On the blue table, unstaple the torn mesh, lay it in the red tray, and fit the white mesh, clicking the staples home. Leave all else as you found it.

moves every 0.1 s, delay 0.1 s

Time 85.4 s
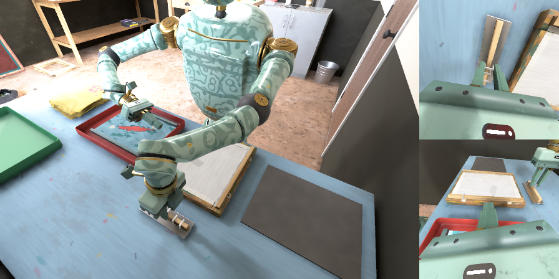C543 R459611387580534451459471413000e388588481 L473626315498600500552501585020e530574362

L500488507500507500500
L499491514500515500500
L498493523500524500500
L497493531500531500500
L497493535500536499500
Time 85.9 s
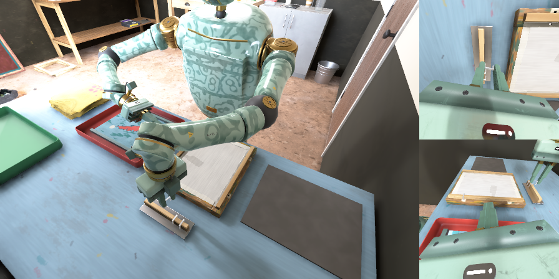C543 R459611387580534451459471413000e388588481 L472620325498600499577502563020e537575359

L497494537500539499500
L496495537500539499500
L496495537500539499500
L497497538501539499500
L497498537501539499500
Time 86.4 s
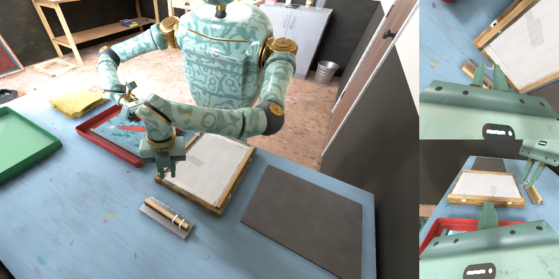C543 R459611387580534451459471413000e388588481 L471617344499600499600501497020e540579359

L497498534500535500500
L497499529500530500500
L498501521501522499500
L498502514501515499500
L499501508500507500500
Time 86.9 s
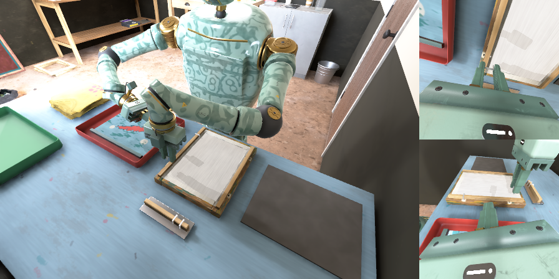C543 R459611387580534451459471413000e388588481 L469617357500600499588500452020e540582360

hold
hold
L500500500500500500500
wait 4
L500503501
L499507501
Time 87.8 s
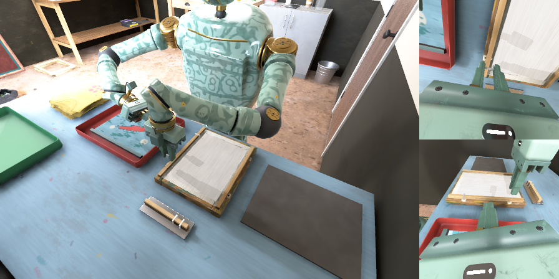C543 R459611387580534451459471413000e388588481 L469618358500600499586500449020e539583360

L499509501
L500510501
L500509501
L501508500
L501507500
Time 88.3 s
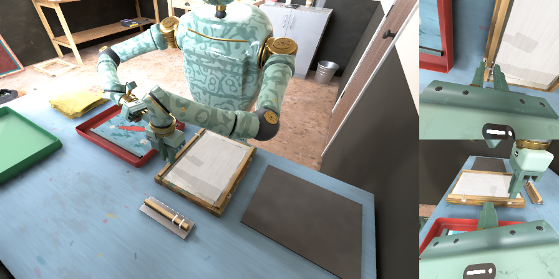C543 R459611387580534451459471413000e388588481 L469623358500600499586500449020e539587361

L501505500
L500503500
L499501501
hold
L499500501
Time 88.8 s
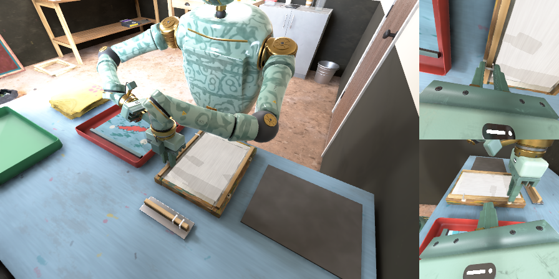C543 R459611387580534451459471413000e388588481 L468625358500600499586500449020e539588362

L500500501
L502500500
hold
L502500499
L501500500
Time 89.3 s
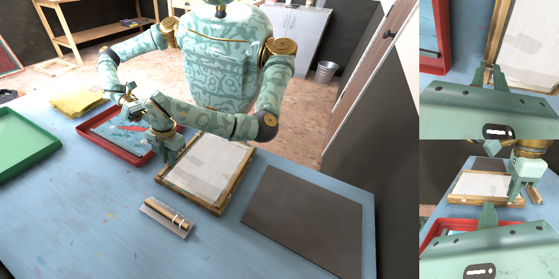C543 R459611387580534451459471413000e388588481 L469626358499600499586500449020e540588362

L500500501
L500502501
L500503501
L500502500
hold
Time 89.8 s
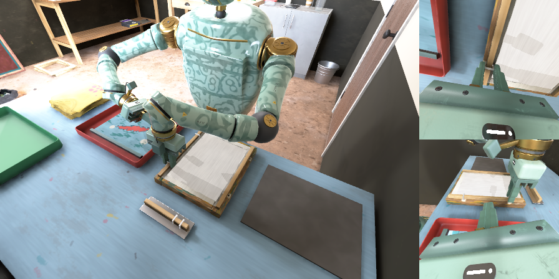C543 R459611387580534451459471413000e388588481 L469627358500600499586500449020e539589362

hold
L500501501
L500503501
L500504500
L501505500
L501507500
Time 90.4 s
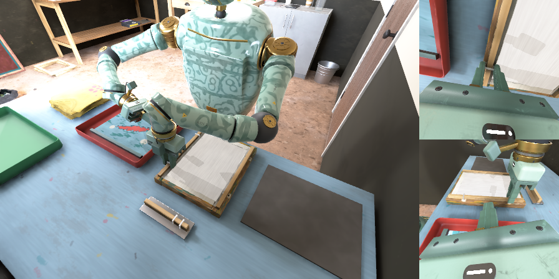C543 R459611387580534451459471413000e388588481 L469627358499600499586500449020e539590362

L501508500
L500508500
L500507500
L500504500
L501501500
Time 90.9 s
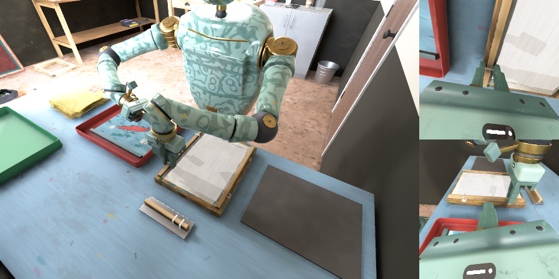C543 R459611387580534451459471413000e388588481 L469628358499600499586500449020e539590362

L500498500
L500496500
L500495501
hold
hold
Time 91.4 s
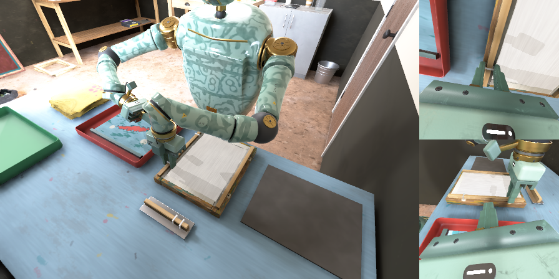C543 R459611387580534451459471413000e388588481 L469627358499600499586500449020e540589362

hold
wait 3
L501500500
L501502500500500499513
hold
hold
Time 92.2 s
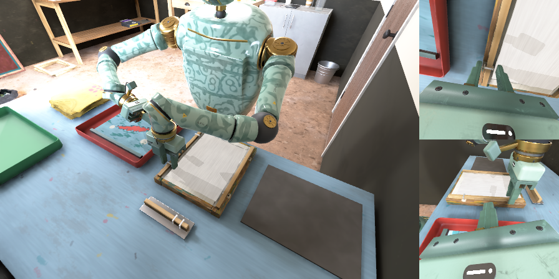C543 R459611387580534451459471413000e388588481 L469627358500600499586500449033e539589362

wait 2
L500496501
L500491501
L500487500
L501486499500499500500
L502489493500493500500
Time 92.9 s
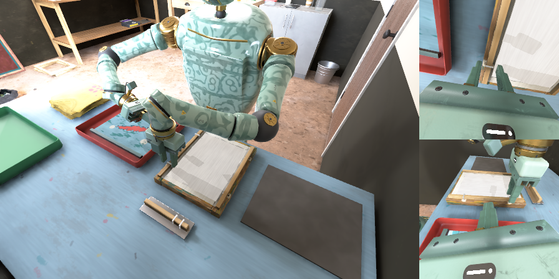C543 R459611387580534451459471413000e388588481 L469624358500600499586500449033e539586361

L504492485501485501500
L506495476501476501500
L507496468500469500500
L508497464500464500500
L508497462500462501500e502493498
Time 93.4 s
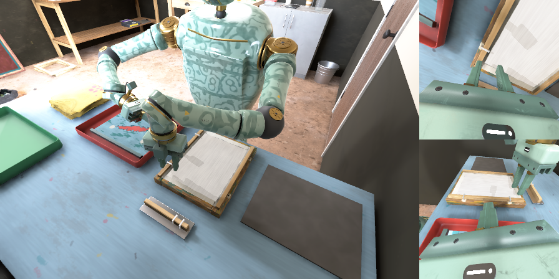C543 R459611387580534451459471413000e388588481 L471621348500600500598500480033e541581359

L509498461500462501500
L509499462500462500500
L509500461499461500500
L508501462499462500500
L508501465500465501500
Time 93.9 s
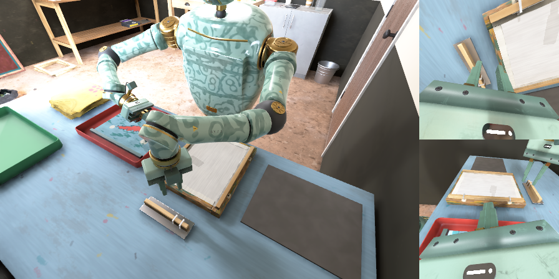C543 R459611387580534451459471413000e388588481 L476620325499600500583501556033e539576359

L507502470500470501500
L505502478499478500500
L503502486499486500500
L501501494499494500500
L500500498
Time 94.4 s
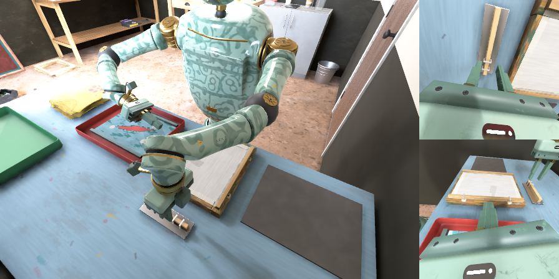C543 R459611387580534451459471413000e388588481 L478622313498600500553501585033e534572360

hold
hold
hold
hold
hold
L500506501
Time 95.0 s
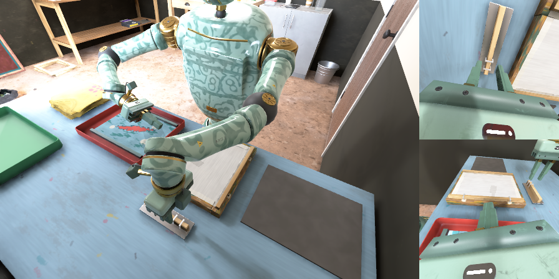C543 R459611387580534451459471413000e388588481 L478622312498600500553501585033e534572360

L499512501
L499515501
L500513501
L501510501
L501507500
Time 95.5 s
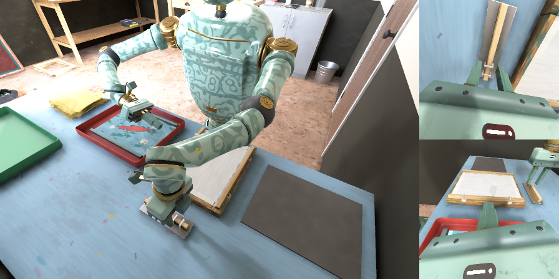C543 R459611387580534451459471413000e388588481 L478628313498600500553501585033e533575361

L500504500
L500502501
hold
hold
L500499500
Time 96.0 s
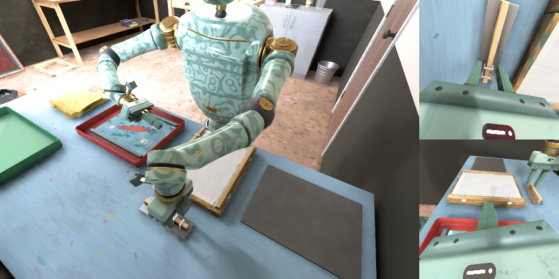C543 R459611387580534451459471413000e388588481 L478630313498600500553501585033e533576361

L500499500500500500467
hold
hold
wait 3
L500497501
L500494501
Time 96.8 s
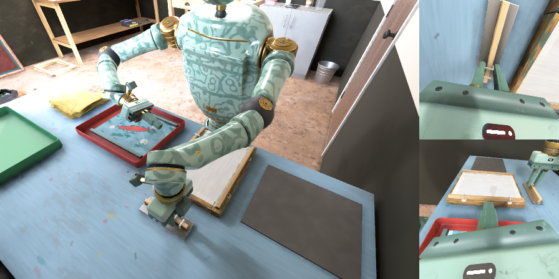C543 R459611387580534451459471413000e388588481 L478630313498600500553501585020e533576361

L501490500
L501488500
L500486500
L501485501500501500500
L506488504500507500500
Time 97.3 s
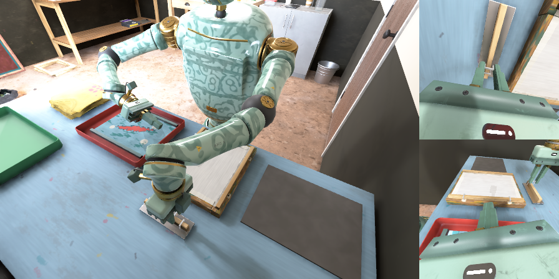C543 R459611387580534451459471413000e388588481 L478624312498600500553501585020e534573360

L513492507500515500500
L520493511500524499500
L525492514500531499500
L529493516501536499500
L531493516501538500500
